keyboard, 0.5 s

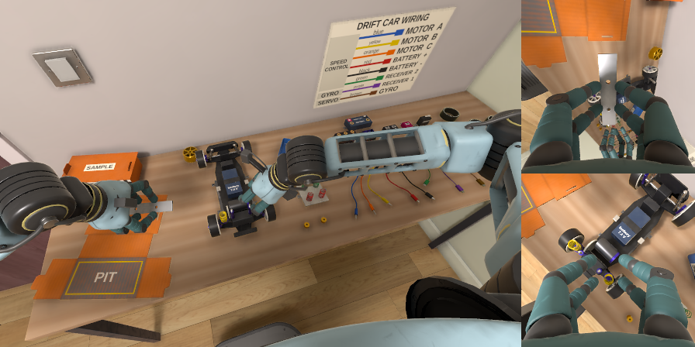R -17 507 318, -43 87 23, 48 0 88, 29, tips 19 -23 131, 19 22 131, -19 23 131, -19 -22 131. L -246 451 250, 15 89 43, -4 -43 90, 17, tips 19 16 131, 19 -17 131, -19 -15 131, -19 17 131. Base. Head -17 53. Camera 655, 0 80 60, 100 0 0

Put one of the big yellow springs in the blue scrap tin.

L> d1 f1 x15
